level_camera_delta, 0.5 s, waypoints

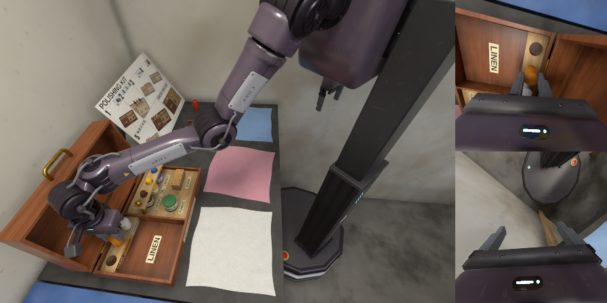R 398 575 786, 0 100 0, -80 0 -60, 110. L -358 612 244, 0 100 0, -100 0 0, 27. Base. Camera 1508, -4 74 67, 100 5 0

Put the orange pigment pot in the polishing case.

R500500500 L500510499500500500473 B500500500
